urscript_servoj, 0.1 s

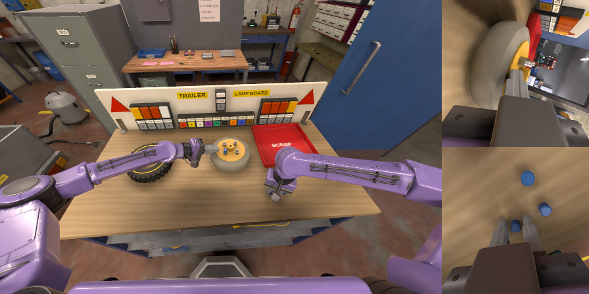R joints 109 63 61 130 -65 -89 113, 382 -211 12, 0 0 -100, -36 -93 0, 26. L joints 78 49 84 102 -45 -16 39, 566 17 71, 38 -85 -36, 14 -33 93, 0. Torso joints 735. Base. Head -1 48. Camera 127 -1 570, 67 -1 -74, -1 -100 0
servoj([1.9009, 1.1006, 1.0574, 2.2755, -1.1399, -1.5580, 1.9641]) # right
rq_move(185) # right
servoj([1.3680, 0.8481, 1.4634, 1.7789, -0.7930, -0.2710, 0.6790]) # left
rq_move(255) # left
set_torso([0.735])
set_base([0.000, 0.000, 0.0000])
set_head([-0.0142, 0.8389])

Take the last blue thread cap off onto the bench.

servoj([1.9096, 1.1002, 1.0607, 2.2729, -1.1248, -1.5657, 1.9623]) # right
servoj([1.3761, 0.8382, 1.4428, 1.7669, -0.7989, -0.2780, 0.6894]) # left
set_base([0.000, 0.000, 0.0003])
